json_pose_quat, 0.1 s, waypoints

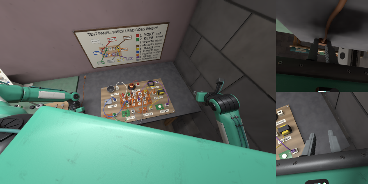R 499 -302 239, 70 0 -71, 10 -99 10, 30. L 197 490 15, -72 -31 -62, 40 -92 0, 17. Base. Camera 121 15 738, 52 11 -85, 20 -98 0
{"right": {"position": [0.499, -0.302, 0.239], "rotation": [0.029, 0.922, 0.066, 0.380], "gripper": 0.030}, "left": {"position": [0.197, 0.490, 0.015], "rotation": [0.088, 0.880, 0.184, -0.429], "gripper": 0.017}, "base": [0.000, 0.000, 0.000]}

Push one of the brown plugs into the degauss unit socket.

{"right": {"position": [0.499, -0.302, 0.240], "rotation": [0.028, 0.923, 0.064, 0.377]}, "left": {"position": [0.197, 0.491, 0.015], "rotation": [0.089, 0.877, 0.189, -0.432], "gripper": 0.000}, "base": [0.000, -0.001, -0.001]}
